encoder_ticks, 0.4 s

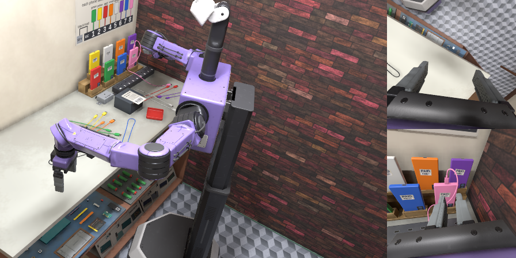R joints 97 10 -62 101 -38 80 -154, 447 -712 195, 78 -50 -37, -42 -87 27, 21. L joints 148 76 24 108 -53 -93 51, 450 421 199, 0 0 -100, 0 100 0, 94. Torso joints 823. Base. Camera 32 1331 1215, 1 -80 -59, -97 -15 18
3150,2165,1341,3193,1613,2963,293,21,3728,2909,2320,3273,1441,991,2631,94,823,0,0,2048

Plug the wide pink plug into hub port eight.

3208,2055,1252,3283,1307,2702,399,25,3728,2909,2320,3273,1441,992,2631,94,823,0,0,2048
